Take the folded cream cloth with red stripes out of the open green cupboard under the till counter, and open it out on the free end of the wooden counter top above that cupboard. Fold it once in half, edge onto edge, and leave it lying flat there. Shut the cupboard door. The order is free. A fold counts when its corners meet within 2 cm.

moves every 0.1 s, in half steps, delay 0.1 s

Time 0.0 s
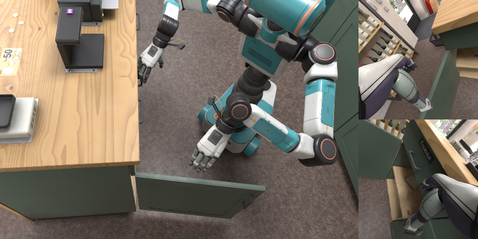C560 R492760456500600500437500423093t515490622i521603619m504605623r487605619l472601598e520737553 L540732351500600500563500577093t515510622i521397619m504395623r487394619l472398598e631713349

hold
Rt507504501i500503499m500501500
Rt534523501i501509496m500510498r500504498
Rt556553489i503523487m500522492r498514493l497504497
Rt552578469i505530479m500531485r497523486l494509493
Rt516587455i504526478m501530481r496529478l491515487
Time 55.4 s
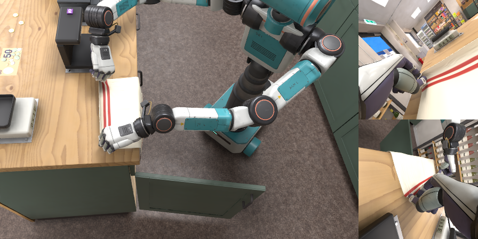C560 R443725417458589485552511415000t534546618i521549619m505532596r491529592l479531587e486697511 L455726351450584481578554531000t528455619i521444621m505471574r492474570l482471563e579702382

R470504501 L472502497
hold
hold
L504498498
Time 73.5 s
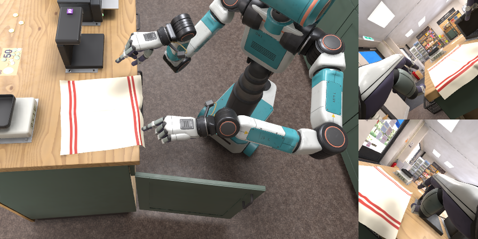C560 R475706423446583484421444476019t515530622i521595622m506534598r491529592l479531587e519752472 L501711356438578494578563508017t515470621i521405622m505471574r492474570l482471563e630697350

R545532512495522527500 L501536517498500529500
R545532512495522527500 L501538517497500528500
R544532510496522529500 L500542513497500526500
R540530510496522529500 L495550509498500519500
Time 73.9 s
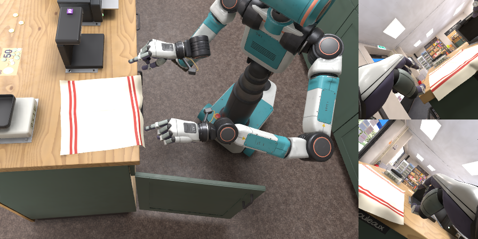C560 R485713426428569491432427490018t515530622i521595622m506532596r491529592l479531587e528762482 L501718359423563493563578506017t515470621i521405622m505471574r492474570l482471563e633720355

R530536508496518524500 L489558505499500512500
R522548505496510515500 L486556502
R513560505 L486556502
R504564505e518508549 L487554500
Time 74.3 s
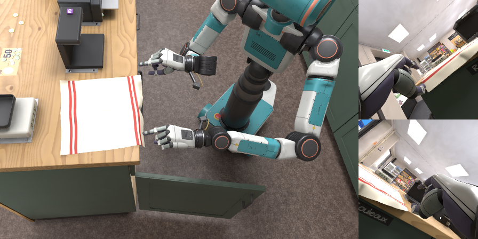C560 R491723428418557497443418499018t515530622i521595622m506532596r491529592l479531587e538768494 L498732360418557492557582505017t515470621i521405622m505471574r492474570l482471563e631736365

R494558501e510502540 L479550499
R480534500 L463530497
R471512500 L453508498
R471504498 L450502497
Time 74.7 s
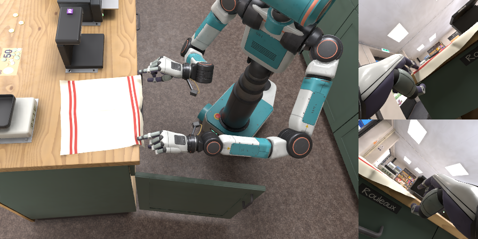C560 R487732428418557498443418499018t515530622i521595622m506532596r491529592l479531587e538768500 L491739360418557493557582505017t515470621i521404621m505471574r492474570l482471563e624738368

R474500497 L459498497
R477498498 L479494499
R481496498 L497488499
R486492498 L504478500
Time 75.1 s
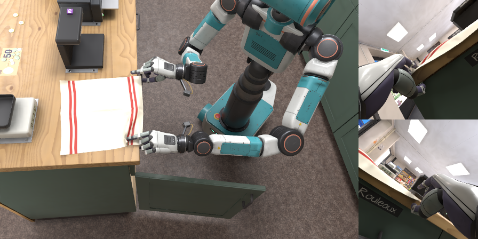C560 R482732427418557498443418499018t515530622i521595622m506532596r491529592l479531587e536767500 L485738359418557493557582505017t515470621i521405621m505471574r492474570l482471563e619736368

R490490498 L506470499
R494490501 L509466500t501498500
R498490501 L513468500t501494498
R500490500 L517474503
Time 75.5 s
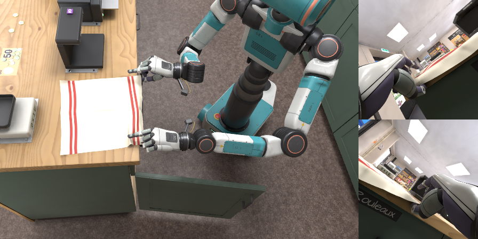C560 R480730427418557498443418499018t515530622i521595622m506532596r491529592l479531587e535766499 L487732359418557493557582505016t515469621i521405622m505471574r492474570l482471563e621734366

R500490500 L519480502t501497499
L512488501
hold
hold
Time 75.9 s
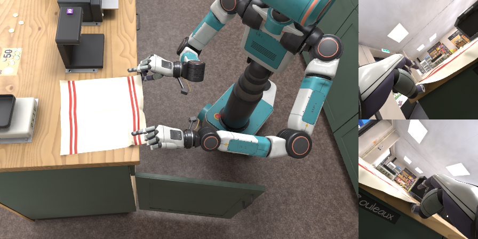C560 R480729427418557498443418499018t515530622i521595622m506532596r491529592l479531587e534766498 L489729359418557493557582505013t516466620i521405622m505471574r492474570l482471563e623733365

hold
hold
hold
R503498505
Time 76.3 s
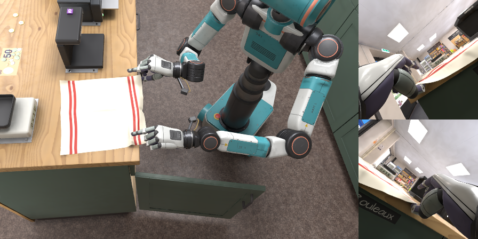C560 R480729427418557498443418499018t515530622i521595622m506532596r491529592l479531587e535766499 L489729360418557493557582505013t516466620i521405622m505471574r492474570l482471563e623733365

R501498506
R499500503
R499500498
R501500497
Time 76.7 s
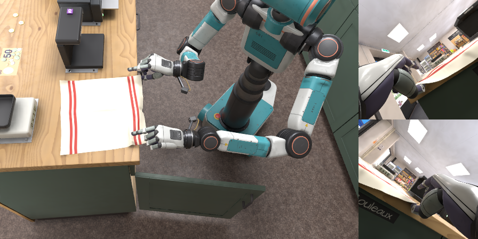C560 R480729427418557498443418499018t515530622i521595622m506532596r491529592l479531587e535766499 L489729359418557493557582505013t516466620i521405622m505471574r492474570l482471563e623733365

hold
Ri500494501
Rt501516497i501490502
R500498504t502517496i503490502
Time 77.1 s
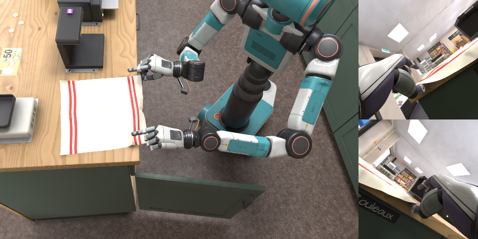C560 R480729427418557498443418499013t515533621i521590623m506532596r491529592l479531587e535766499 L489729359418557493557582505013t516466620i521405622m505471574r492474570l482471563e623733364

Rt502517496i502490501
R499498503t502518494i501490501
Rt500519494i500490500
Rt499519493i500490500
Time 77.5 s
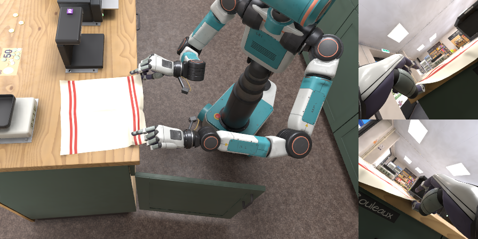C560 R481729427418558498442418499002t516538622i523577624m506534598r491529592l479531587e535766499 L489729359418557493557582505013t516466620i521405622m505471574r492474570l482471563e623733364

Rt498519493i499490499
Rt497519493i499490499
Rt496519492i499491499
Rt496520492i499491498
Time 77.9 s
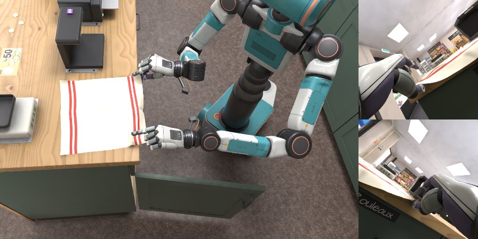C560 R481729427418558497442418499000t515539622i522565623m506535599r491529592l479531587e535766499 L489729359418557493557582505013t516466620i521405622m505471574r492474570l482471563e623733364

Rt495520492i499491498
Ri499491498
Ri499491497
Ri499491497 Lt501485496i500507501
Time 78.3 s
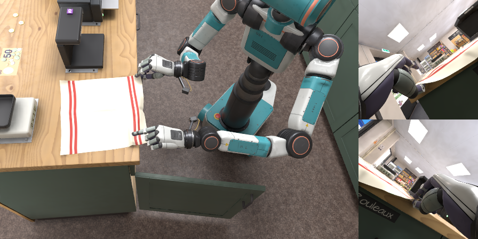C560 R481729427418558497442418499000t515540622i521555621m505536599r491529592l479531587e535766499 L490729359418557492557582505013t516466620i521405622m505471574r492474570l482471563e623733365

Ri500493498 Lt501485497i501510502
Ri500492497 Lt501486497i503510502
Rt496519491i500494498 Lt501492499i502510501
Ri499496499 Lt500495499i501510501
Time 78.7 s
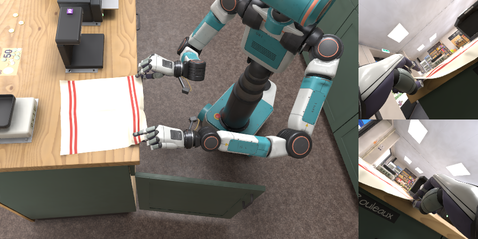C560 R481729427418557497443418499000t515540623i522553620m505536599r491529592l479531587e535766499 L489729359418557493557582505000t518452618i523416624m505471574r492474570l482471563e623733365

Ri499495498 Li500510500
Ri499497499 Li499510500
Ri500498499 Li499510499
Ri500496498 Li499510499
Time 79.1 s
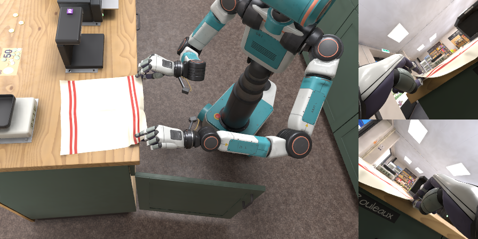C560 R481729427418558497442418499000t515540622i521554621m505536599r491529592l479531587e535766499 L489729359418557493557582505000t518450618i523429624m505471574r492474570l482471563e623733364

R495500503t497519492 Li499510499
Ri499494498 Li499509498
Ri499492497 Li499509498
Li499509498
Ri499494498 Li499509498
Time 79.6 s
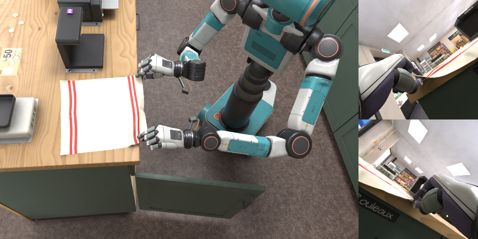C560 R481729427418558497442418499000t515540622i521553620m505536599r491529592l479531587e535766499 L489729359418557493557582505000t518451618i522438622m505471574r492474570l482471563e623733365

R496490502 L500488500501500497500i500509498
R498472501501502497500e484494481 L499470498500500496500i500509498
R503456501i500496498 L499458498501500493500
R506452499500500496500t499519492i500496499 L498456496500500491500i499507498
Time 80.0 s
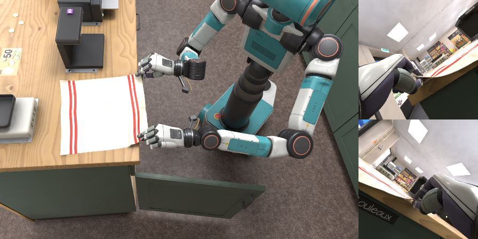C560 R481725427419559498442419499000t515540622i521553620m505536599r491529592l479531587e532765495 L489725359420559493559581505000t518453619i522440622m505471574r492474570l482471563e622727361

R507452501500500496500t500518492i500495498 L499454498501500493500e495442474
R507452501500500496500 L499452498501500493500
R505464497i500497499 L498464496499500494500
R503484497i500495498 L501482497
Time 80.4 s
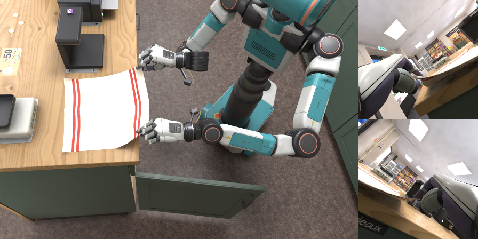C560 R482715427421561498439421499000t516541622i521554621m505536600r491529592l479531587e530763487 L489716359423563493563577506000t517453619i522440622m505471574r492474570l482471563e621715357

Ri499494498 Li500506499
R502500499i499494498
Ri499493498
R501498502i500494498
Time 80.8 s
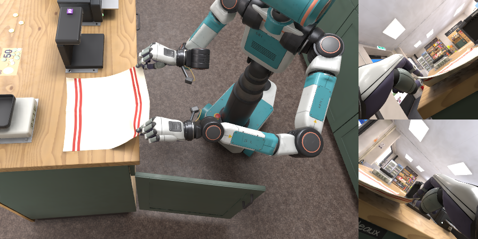C560 R482714427421561498439421499000t516542622i521555621m505536600r491529592l479531587e530763486 L489715358424564493564577506000t518453619i522440622m505471574r492474570l482471563e622715356

Ri500496498
Ri500497499 L497498503
Ri499494498
Ri499492497
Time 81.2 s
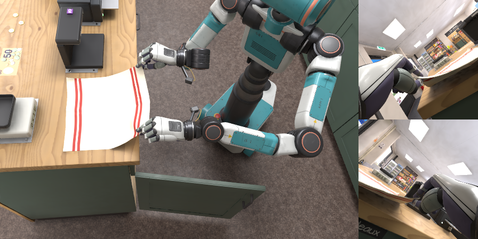C560 R482714427421561498439421499000t516542621i522556621m505536600r491529592l479531587e530763486 L488715359423564493564577506000t518453619i522440622m505471574r492474570l482471563e621715356

Ri499494498
hold
R500494500i499493497 L501494502502498499500
R500464500501500497500i499493498 L502464499500498496500
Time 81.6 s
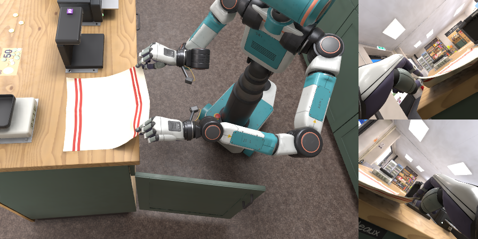C560 R482714427421561498439421499000t516542621i521555621m505536600r491529592l479531587e530763486 L488715358424564493564577506000t518453619i522440622m505471574r492474570l482471563e621715356

R501430497500500496500e497482422 L501432497501498493500
R500416496500500496500i500493497e494472406 L499418494502496490500
R500416496500500496500i500497499e479458413 L499420494501496488500
R498416496500500496500e469446419 L497418495499498489500
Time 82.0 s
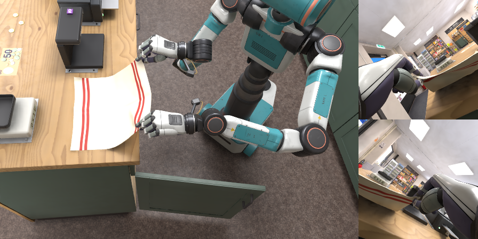C560 R482700426423564498437423499000t516542621i521555621m505536600r491529592l479531587e527757468 L489701358428568492568573508000t518453619i522440622m505471574r492474570l482471563e620698353

R500418496500500496500i499493497e468438422 L499418494502498490500
R500416496498500496500i499493498e470432426 L500418496502496490500
R500416496498500496500e472426431 L500418496502496490500
R502416495500500496500i500492497e475422437 L502418495500496491500
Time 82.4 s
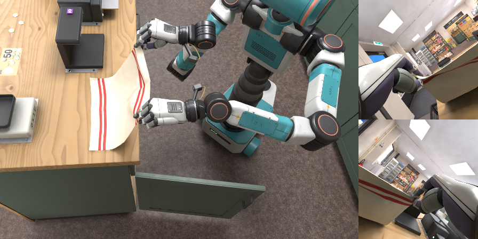C560 R482682425425566498434425499000t516543621i521556621m505536600r491529592l479531587e521742451 L488683356433574491573567511000t518453619i522440622m505471574r492474570l482471563e617680353

R502418495500500496500i500496499e478418442 L502418495500496491500
R502416495500500496500e480416448 L499418494502498490500
R500416496i499494498e483414455 L499418494502498490500
R500416496498500496500i500497499e488414459 L500418496500496491500
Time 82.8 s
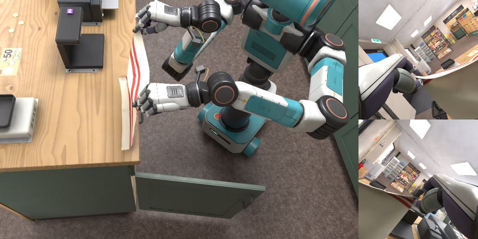C560 R482663423428569498431428499000t516543621i521556621m505536600r491529592l479531587e516723439 L488666355439579491578562513000t518453619i522440622m505471574r492474570l482471563e614666357

R500424496500500496500e495420465 L500424496500496491500
R499452498i500495498 L499452498
Ri499494498 L500484500
R501498502i499493498 L500498500
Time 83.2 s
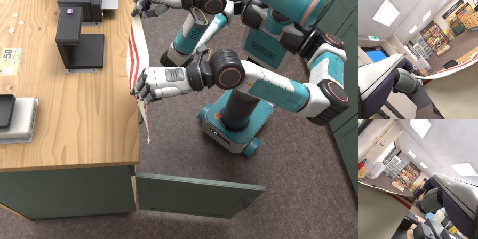C560 R482651423429571499429429499000t517544621i522557621m505536600r491529592l479531587e515712435 L488653354443582490580558515000t518453619i522440622m505471574r492474570l482471563e611660361

Ri499491497
Ri499493498 L502498499
Ri499494498
R502500499 L504500498
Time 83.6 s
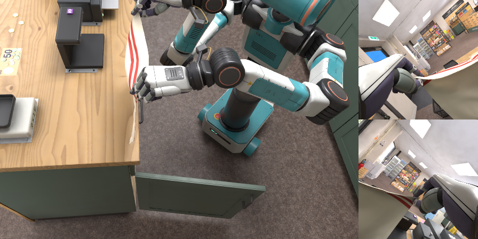C560 R482651423429571499429429499000t517544621i522556621m505536600r491529592l479531587e515712435 L488653354443582490580558515000t518453619i522440622m505471574r492474570l482471563e611660361

L504500498
hold
R501498502i500493498
hold
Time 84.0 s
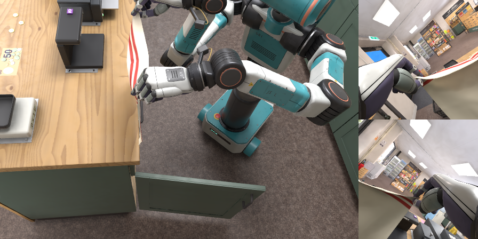C560 R482651422429570499430429499000t516544621i521557621m505536600r491529592l479531587e516712435 L489653354443582490580558515000t518453619i522440622m505471574r492474570l482471563e611660360

hold
Ri499495498
hold
hold
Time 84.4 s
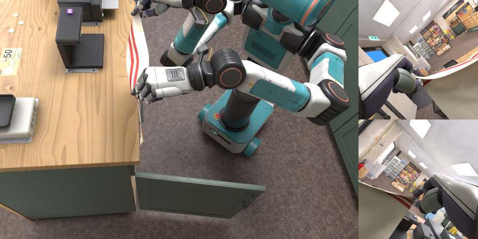C560 R482651422429570499430429499000t517544621i522556621m505536600r491529592l479531587e516712435 L489653354443582490580558515000t518453619i522440622m505471574r492474570l482471563e611660360

Ri499492497
Ri499491497
hold
hold
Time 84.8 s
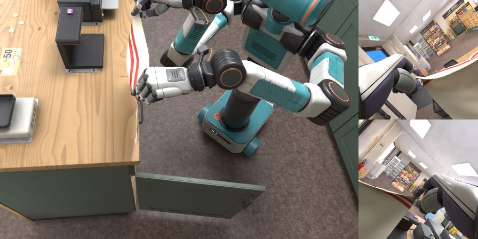C560 R482651422429570498430429499000t516544621i521557621m505536600r491529592l479531587e516712435 L489653354443582490580558515000t518453619i522440622m505471574r492474570l482471563e612660361

hold
hold
R481518502 L481516502499494503500
R462536500 L462536500498488505500
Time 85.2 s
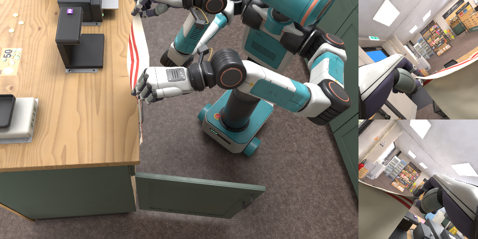C560 R482651422429570498430429499000t516544621i521557621m505536600r491529592l479531587e516712435 L489653354443582490580558515000t518453619i522440622m505471574r492474570l482471563e612660361

R453546498 L453546500498486505500
R455544494 L459542497499486507500
R458540495 L462540498499486507500
R454540497500498500500 L457540498496486506500
